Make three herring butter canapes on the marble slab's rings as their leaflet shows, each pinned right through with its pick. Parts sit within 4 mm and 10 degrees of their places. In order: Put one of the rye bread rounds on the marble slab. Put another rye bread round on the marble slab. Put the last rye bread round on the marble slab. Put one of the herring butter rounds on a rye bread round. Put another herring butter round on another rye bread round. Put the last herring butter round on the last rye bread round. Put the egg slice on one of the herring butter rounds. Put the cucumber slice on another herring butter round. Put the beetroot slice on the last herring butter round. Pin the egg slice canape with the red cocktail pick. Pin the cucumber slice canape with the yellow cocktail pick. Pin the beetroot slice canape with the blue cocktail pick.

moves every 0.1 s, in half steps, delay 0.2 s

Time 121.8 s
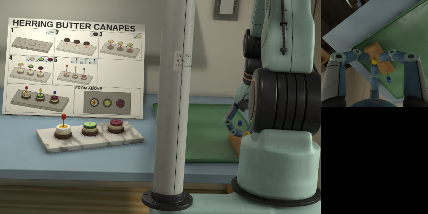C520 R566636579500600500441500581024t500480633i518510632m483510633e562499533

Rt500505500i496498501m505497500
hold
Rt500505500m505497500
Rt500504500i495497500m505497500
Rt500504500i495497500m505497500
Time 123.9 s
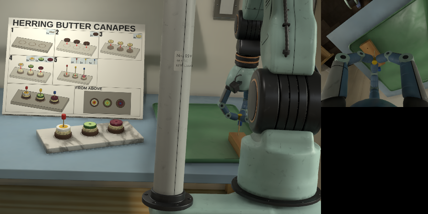C520 R557624580501600500441500581007t500488632i511506632m491505632e559494524

R389500516
R390502517
R390502517
R389502516
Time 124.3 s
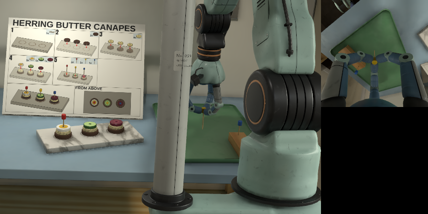C520 R532623582501600500441501581007t500488632i511506632m491505632e550496527

R388500517
R389500516
R391502514
R390502517
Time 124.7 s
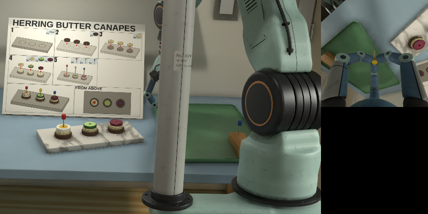C520 R508623586501600500441501581007t500488632i511506632m491505632e540501531

R388500517
R392500516m506496495
R398500514
R405500514
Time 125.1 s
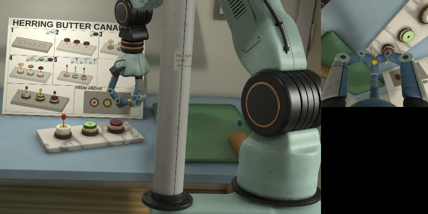C520 R483623588501600499441501581007t500488632i511506632m491505632e528509535

R426500511
R448502507
R474500505
R491500502
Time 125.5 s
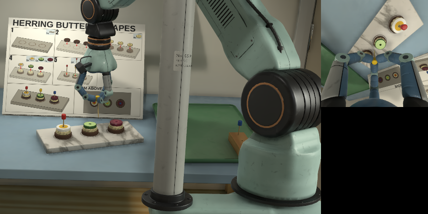C520 R461623591501600499441501581007t500488632i511506632m491505632e515519538

hold
hold
hold
R502504499498500501500
R502506499495500504500
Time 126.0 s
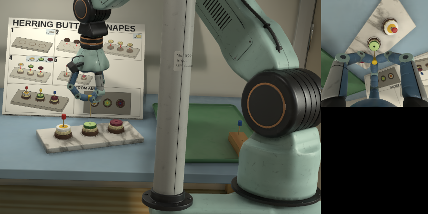C520 R459623591500600500441500581007t500488632i511506632m491505632e515519538

R500508500494500502500
R500508500494500502500
R502510499494500502500
R502510499495500504500
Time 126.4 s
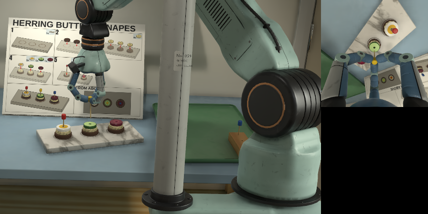C520 R459624591499600496441502581007t500488632i511506632m491505632e515521539

R501510502497500502500
R500508500
R500510500
R500510500
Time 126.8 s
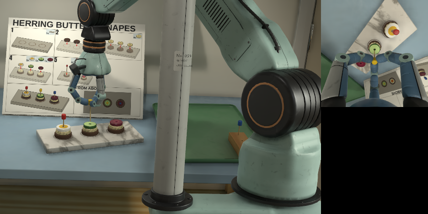C520 R459626591497600493441504581007t500488632i510506632m491505632e515522541

R500510500
R500508500
R500508500
R500510500
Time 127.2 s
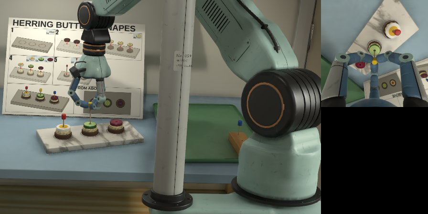C520 R459628591497600493441504581007t500488632i511506632m491505632e514523541

R500510500
R500510500
R500510500
R500510500
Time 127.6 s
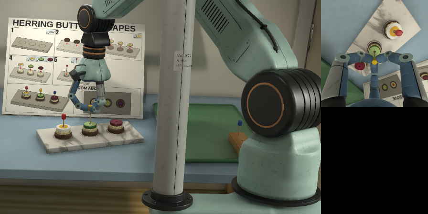C520 R459630591497600493441504581007t500488632i511506632m491505632e514524542

R500510500
R500510500
R500510500
R502508499
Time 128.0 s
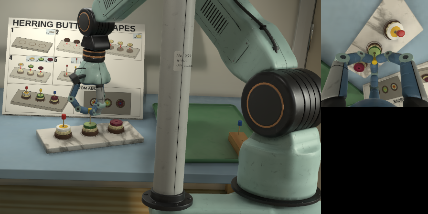C520 R459632591497600493441504581007t500488632i510506632m491505632e513525542

R502506499
R500506500
R500508500
R500506500
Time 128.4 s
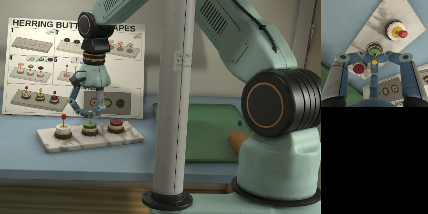C520 R460634591497600493441504581007t500488632i511506632m491505632e513525542

R500500500
hold
hold
hold
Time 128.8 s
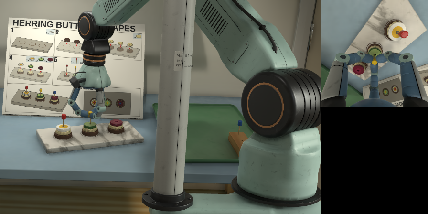C520 R460635591497600493441504581007t500488632i510506632m491505632e513526543

hold
R500500500
Rt500502499i497498498m503498498
Rt500500499i499500500m501500500
Rt500498500i502501500m498501500
Rt500496500i503502500m497502500
Rt500493501i506503500m493504500
Rt500493500i506503500m493505500
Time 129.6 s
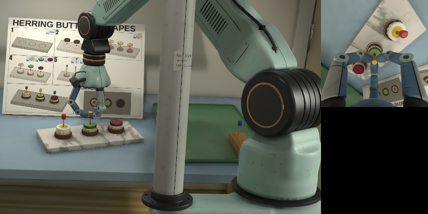C520 R460634591497600493441504581010t500486632i512507632m490505632e513526543

Rt500496500i504502500m495503500
Rt500499500
R500492500
R500478500
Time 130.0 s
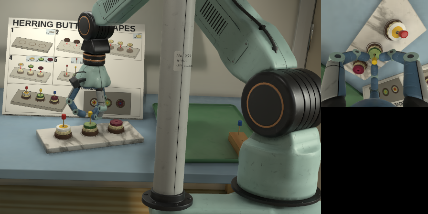C520 R460635591497600493441504581024t500479632i517510632m483510632e513526543

R514466499
R540460500
R568468504502500499500
R590484507
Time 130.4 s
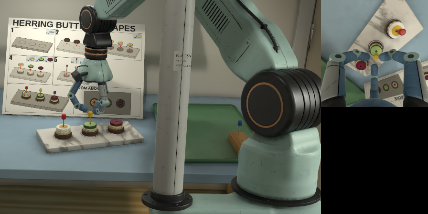C520 R462629591497600493441504581024t500480632i518510632m483510632e515523541

R601496504
R606502505502500499500
R605504506503498498500
R605506504
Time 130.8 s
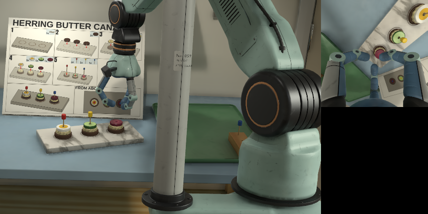C520 R482626592497600494441503581024t500480632i518510632m483510632e525514540

R605506504
R606504505502500499500
R606504505
R605504506502500496500
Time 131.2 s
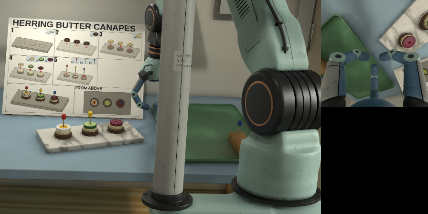C520 R508628594498600496441502580024t500480632i518510632m483510632e539507539

R604506505502498496500
R604506505
R604504505503500498500
R606504505
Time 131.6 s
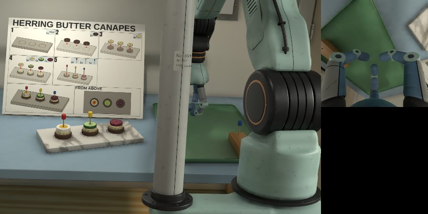C520 R529629596499600497440501580024t500480632i518510632m483510632e547505538

R602504506
R594506505500498497500
R577504502
R558504501502500499500
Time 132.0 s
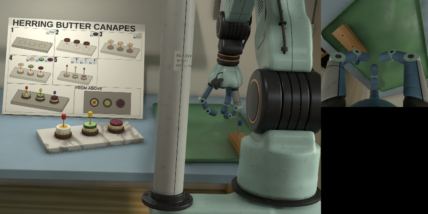C520 R552629597499600499440500580024t500480632i518510632m483510632e556503539

R537502502
hold
R503500500500500497500
hold
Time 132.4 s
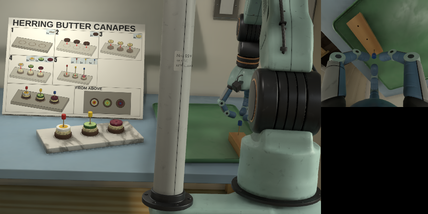C520 R563630598499600499439500580024t500480632i518510632m483510632e562504539

hold
R500504503
R500510503
R500514503
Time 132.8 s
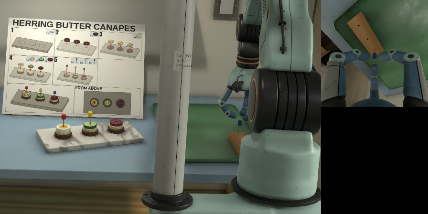C520 R563630598500600500439500580024t500480632i518510632m483510632e561504539

R500516503
R500518500
R500518500
R500512500
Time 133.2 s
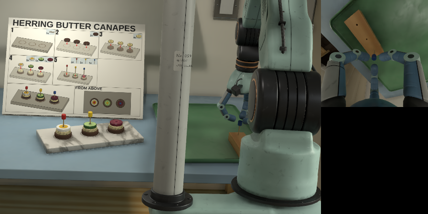C520 R563634599500600500439501580024t500480632i518510632m483510632e561505541

R500508500
hold
hold
hold
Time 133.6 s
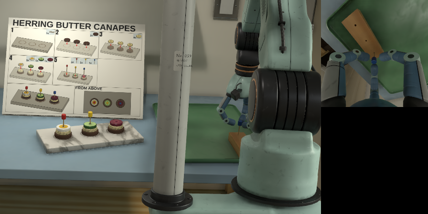C520 R563636599500600500439501580024t500480632i518510632m483510632e561507543

Rt500505500i496498500m504498500
hold
Rt500505500i496498500
Rt500504500i496498500m504498500
Rt500504500i496498500m504498500
Rt500504500i496498500m504498500
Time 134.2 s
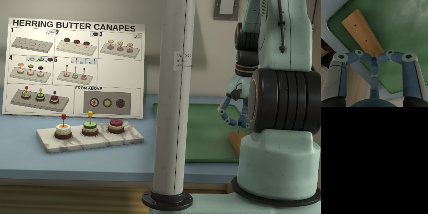C520 R563636599500600500439500580015t500485632i514508632m486508632e561507543

Rt500504500i496498500m504498500
Rt500500499i499499499m501499499
Rt500502498i496498497m504498497
Rt500504496i494496494m506496494
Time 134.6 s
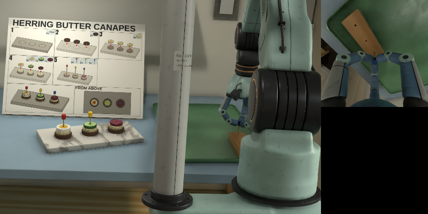C520 R563636599500600500439500580008t500489633i511507633m489506633e561507543

R500496500i493496495
R500490500m506497496
R500480500i494497497
R500470500
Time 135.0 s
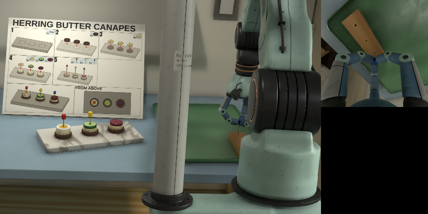C520 R563635599500600500439501580007t500489631i510506631m490506631e561506542

R493460500
R477456500
R450460500500498500500
R421472502
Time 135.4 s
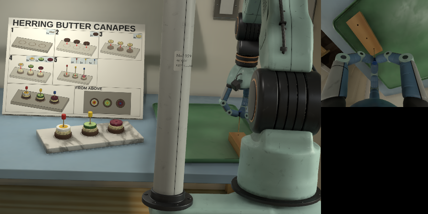C520 R561627599500600500440500580007t500489631i510506632m490506631e560502537

R404484502
R398494504
R400500503
R398500501
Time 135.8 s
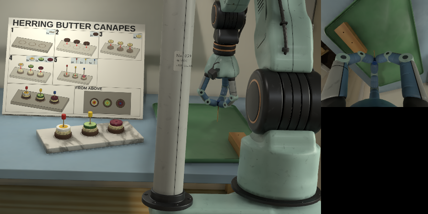C520 R544623599501600500439501579007t500489631i510506632m490506631e555501535

R397500502501498502500
R396500501
R398500501
R397500502
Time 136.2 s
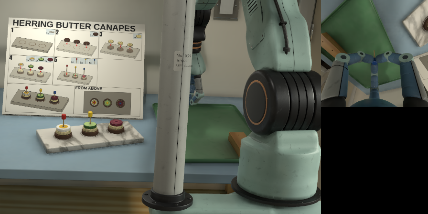C520 R518623598501600500438501579007t500489631i510506632m490506631e543504537

R400500503
R398500504
R403500500
R408500501501498502500
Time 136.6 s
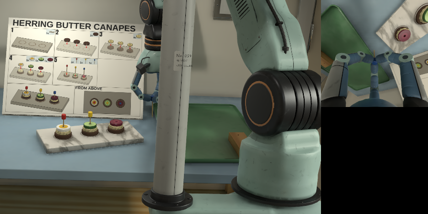C520 R496622599501600500438500579007t500489631i510506632m490506631e533509539

R426500501
R446500501
R466500501t500503498i494496495
R486500501
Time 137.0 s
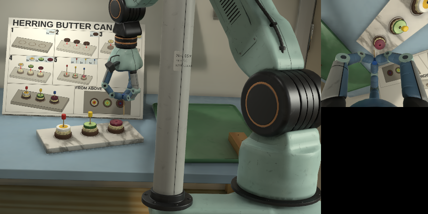C520 R480622598501600501438500578007t500489631i510506632m490506631e526513540

hold
hold
R500500500
R500502500498500501500
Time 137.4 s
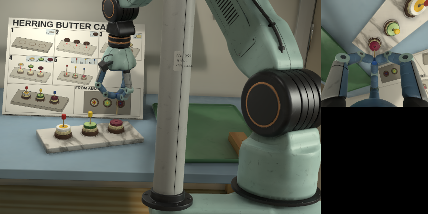C520 R477622598500600501437500578007t500488632i510506631m490506631e524515540

R500506500
R500508503497500500500
R498508501496500501500
R498508501496500501500
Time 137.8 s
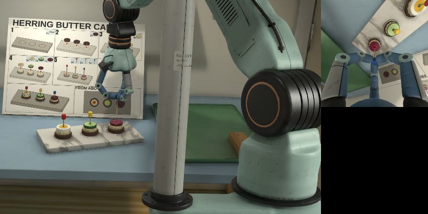C520 R477623598500600500438500578007t500488632i510506631m490506631e524515540

R501510502
R500510500497500500500
R500510500
R500510500
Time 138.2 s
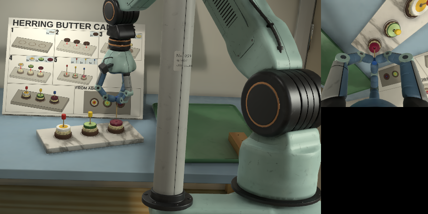C520 R477625599500600497437503578007t500488632i510506631m490506631e523518542

R500510500
R500510500
R500508500
R500508500
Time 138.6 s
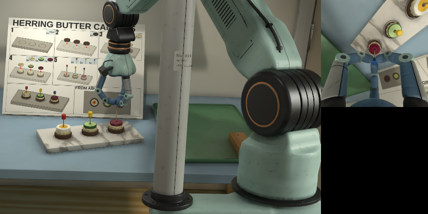C520 R477627599500600496438503578007t500488632i510506631m490506631e523519543

R500510500
R500510500
R500510500
R502510499
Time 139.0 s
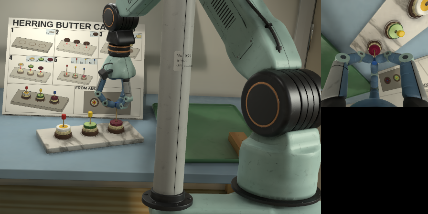C520 R477630599500600496437503578007t500488632i510506631m490506631e522520544

R502510499
R500510500
R500510500
R500510500i495497497m505496497
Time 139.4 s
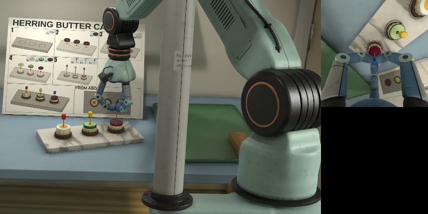C520 R477632598500600496437503578007t500488632i510505631m490506631e522521544

R500508500
R500506500
R500506500
R500508500
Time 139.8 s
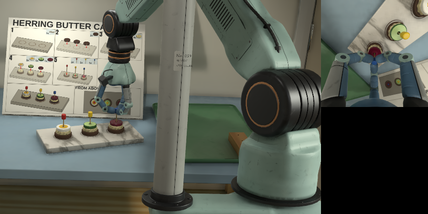C520 R477633599500600496437503578007t500488632i510506632m490505632e521521545

R500508500
R500500500
hold
hold
hold
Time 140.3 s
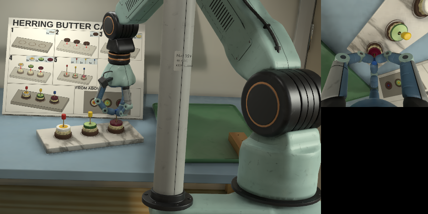C520 R477634599500600496438503578007t500488631i510505631m490505632e521522545

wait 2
Rm505498497
Rt500501499i498499499m502499499
Rt500499500i501500500m499500500
Rt500497500i502501500m497501500
Rt500495500i504502500m496502500
Rt500490500i509506500m491506500
Rt500492501i508505501
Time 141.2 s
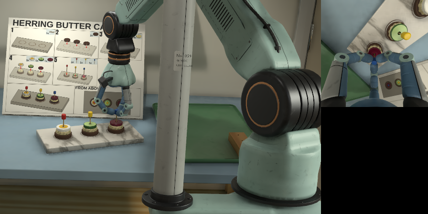C520 R477634599500600496437503578011t500486632i512506632m488506632e521522545

Rm495504501
hold
hold
R500498500
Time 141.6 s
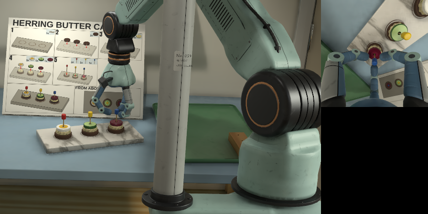C520 R477634599500600496437503578029t500477632i519511632m480511632e521522545

R500488500
R500474500
R504458495500500507500
R509444488501500514500
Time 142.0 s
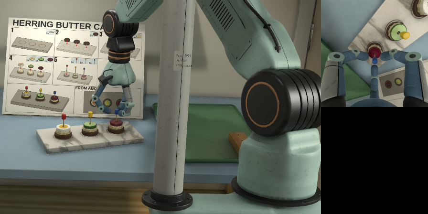C520 R477632599500600496438503578030t500477633i520511632m480511633e522520544

R515446484502500523500
R520456477501500532500
R522462473501500534500
R522468473502500536500
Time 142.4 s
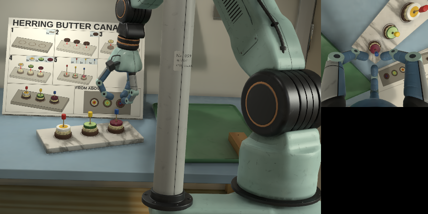C520 R479621595483599497438491578030t500477633i520511632m480511633e531509538

R521472474502500536500
R521474474502500536500
R521478474501500534500
R522478473502498536500
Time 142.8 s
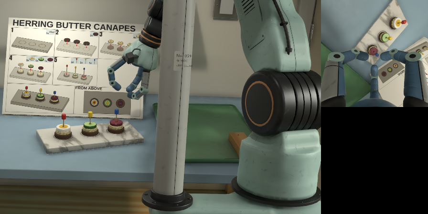C520 R483614589457590499443474578030t500477633i520511632m480511633e541501531

R519478476501498534500
R517480480501500532500
R512486483501500524500
R509488488502500519500
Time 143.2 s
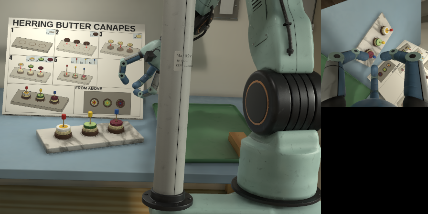C520 R487609584436577500451460577030t500477633i520511632m480511633e548497528

R505492494
hold
hold
hold
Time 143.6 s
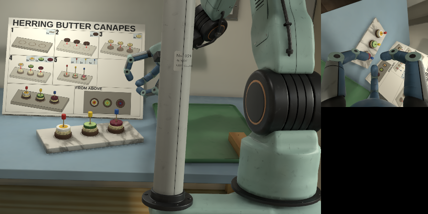C520 R488607582430571500455455577030t500477633i520511632m480511633e550497528

hold
hold
hold
hold
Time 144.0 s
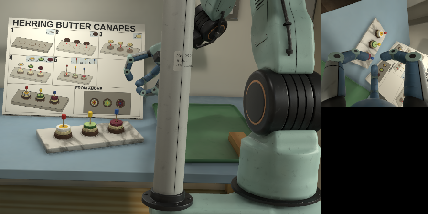C520 R488607582430571500455455577030t500477633i520511632m480511633e550497528

hold
hold
hold
